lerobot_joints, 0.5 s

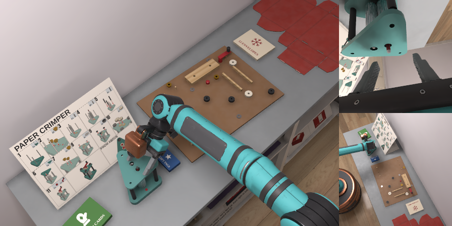R joints -20 -4 107 45 84 -104, 514 331 188, -30 63 -71, -90 -43 -1, 68. Camera -152 376 1403, 55 -14 -82, -34 -94 -7
{"j1.pos": -20.0, "j2.pos": -3.6, "j3.pos": 107.4, "j4.pos": 44.7, "j5.pos": 83.8, "j6.pos": -104.1, "grip.pos": 62}

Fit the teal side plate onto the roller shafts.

{"j1.pos": -19.2, "j2.pos": -3.7, "j3.pos": 107.2, "j4.pos": 45.6, "j5.pos": 84.3, "j6.pos": -102.9, "grip.pos": 62}
